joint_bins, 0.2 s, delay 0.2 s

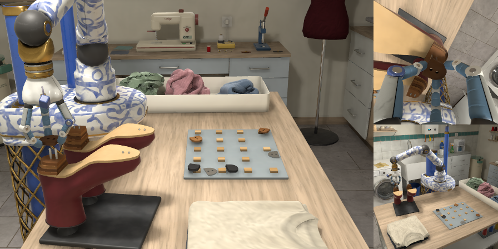R joints 70 39 -29 77 19 69 87, 74 -539 254, 0 1 -100, -99 14 0, 39, tips 0 -28 146, 24 14 146, -23 14 146. Torso joints 592. Base. Camera 424 -1460 637, -3 93 -36, 100 3 -2

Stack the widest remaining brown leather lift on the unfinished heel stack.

129 130 129 128 129 125 127 43 128 128 128 128 128 128 128 128 128 128 128 128 128
